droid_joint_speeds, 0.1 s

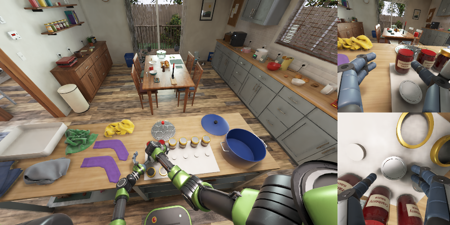R joints -36 17 67 -40 -88 -82, 507 0 919, -1 0 -100, -51 86 0, 76, tips 0 -47 145, 12 46 147, -12 46 147. L joints 7 -15 79 102 -56 -23, 517 152 978, 98 -13 -14, -13 -99 0, 76, tips 0 47 145, 12 -46 146, -12 -46 146. Torso joints 826. Base. Camera 113 -7 1834, 70 -8 -71, -11 -99 0

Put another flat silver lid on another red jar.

[0.00, 0.04, -0.19, -0.01, 0.11, 0.09, 0.40, 0.000, 0.000, 0.000, 0.000, 0.000, 0.000, 0.000, 0.000, 0.000, 0.01, 0.00, 0.00, 0.00, -0.01, 0.00, 0.39, 0.000, 0.000, 0.000, 0.000, 0.000, 0.000, 0.000, 0.000, 0.000, 0.000, 0.000, 0.000, 0.00]
